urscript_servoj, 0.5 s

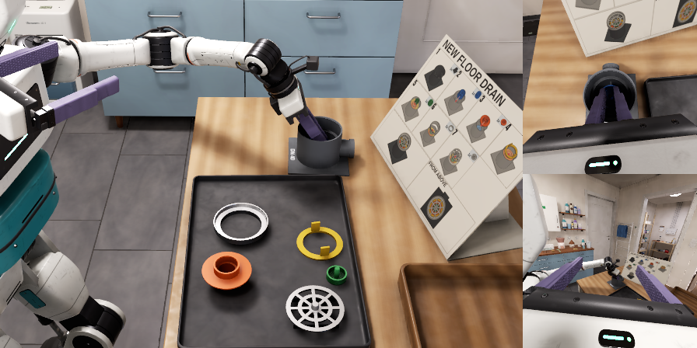R joints 78 46 -15 139 -88 64 40, 317 -38 443, 44 90 -7, 89 -44 -7, 128. L joints 67 52 -54 85 -127 81 42, 641 405 50, 51 15 -85, 30 -95 1, 19. Torso joints 300. Camera 770 -817 939, -17 76 -63, 98 22 1
servoj([1.3694, 0.8078, -0.2661, 2.4209, -1.5414, 1.1235, 0.6929]) # right
rq_move(0) # right
servoj([1.1653, 0.9115, -0.9421, 1.4837, -2.2245, 1.4217, 0.7399]) # left
rq_move(218) # left
set_torso([0.300])

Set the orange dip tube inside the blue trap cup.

servoj([1.2833, 0.8875, -0.9171, 1.4784, -2.1858, 1.5498, 0.7008]) # left
rq_move(138) # left
